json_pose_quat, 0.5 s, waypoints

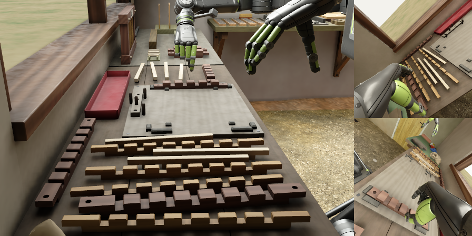R 569 -204 78, -1 6 -100, -7 100 6, 26, tips 15 18 124, 15 76 126, 6 43 74, -10 40 63, -21 39 59. L 400 383 216, 0 0 -100, -100 0 0, 96, tips 15 12 123, 21 -106 124, 4 -106 125, -13 -107 122, -28 -104 102. Base. Camera 569 1075 378, 4 -93 -36, -100 -4 -1
{"right": {"position": [0.569, -0.204, 0.078], "rotation": [0.004, 0.037, -0.999, -0.029], "gripper": 0.026, "thumb": [0.015, 0.018, 0.124], "index": [0.015, 0.076, 0.126], "middle": [0.006, 0.043, 0.074], "ring": [-0.010, 0.040, 0.063], "little": [-0.021, 0.039, 0.059]}, "left": {"position": [0.400, 0.383, 0.216], "rotation": [0.001, -0.707, 0.707, -0.001], "gripper": 0.096, "thumb": [0.015, 0.012, 0.123], "index": [0.021, -0.106, 0.124], "middle": [0.004, -0.106, 0.125], "ring": [-0.013, -0.107, 0.122], "little": [-0.028, -0.104, 0.102]}, "base": [0.000, 0.000, 0.000]}

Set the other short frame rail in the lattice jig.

{"right": {"position": [0.570, -0.204, 0.085], "rotation": [0.005, 0.038, -0.999, -0.030], "thumb": [0.015, 0.017, 0.124], "index": [0.015, 0.075, 0.126], "ring": [-0.010, 0.040, 0.066], "little": [-0.021, 0.040, 0.058]}, "left": {"position": [0.401, 0.382, 0.216]}, "base": [0.000, 0.000, -0.001]}
